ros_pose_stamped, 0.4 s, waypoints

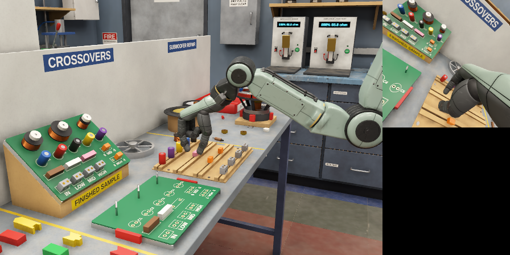R 487 381 928, 2 2 -100, 90 44 3, 10, tips 20 36 149, 21 76 150, 8 52 89, -13 48 80. Base. Camera -332 948 1279, 79 -54 -28, -56 -83 0
pose: {position: {x: 0.4872, y: 0.3806, z: 0.9277}, orientation: {x: 0.528, y: 0.849, z: 0.015, w: 0.004}}
gripper: {position: 0.0096}
thumb: {thumb_x: 0.0197, thumb_y: 0.0357, thumb_z: 0.1486}
index: {index_x: 0.0211, index_y: 0.0763, index_z: 0.1501}
middle: {middle_x: 0.0082, middle_y: 0.0524, middle_z: 0.0891}
ring: {ring_x: -0.0132, ring_y: 0.0482, ring_z: 0.0796}
base: {forward: 0.0000, left: 0.0000, turn_left: 0.000}

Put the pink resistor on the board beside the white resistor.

pose: {position: {x: 0.5582, y: 0.3104, z: 0.9140}, orientation: {x: 0.529, y: 0.848, z: 0.014, w: 0.006}}
gripper: {position: 0.0098}
thumb: {thumb_x: 0.0198, thumb_y: 0.0360, thumb_z: 0.1488}
index: {index_x: 0.0211, index_y: 0.0758, index_z: 0.1502}
middle: {middle_x: 0.0082, middle_y: 0.0525, middle_z: 0.0892}
ring: {ring_x: -0.0132, ring_y: 0.0482, ring_z: 0.0797}
